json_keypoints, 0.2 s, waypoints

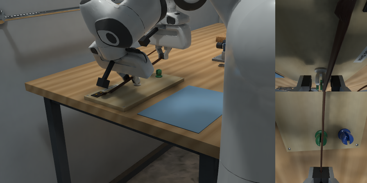R 591 10 82, 0 -1 -100, 100 8 0, 1. L 577 169 43, 6 -45 -89, 99 12 0, 26. Camera -116 737 341, 71 -61 -36, -66 -75 -4
{"right": {"points": [591.4, 10.5, 201.5, 580.7, 9.0, 81.6, 601.5, 10.7, 81.5]}, "left": {"points": [570.7, 222.8, 149.8, 600.4, 171.9, 42.7, 554.3, 166.3, 42.7]}}

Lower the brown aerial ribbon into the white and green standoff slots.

{"right": {"points": [591.2, 9.7, 202.0, 580.8, 8.5, 82.0, 600.7, 10.1, 81.9]}, "left": {"points": [570.6, 222.7, 150.8, 587.5, 170.3, 43.7, 567.2, 167.8, 43.7]}}
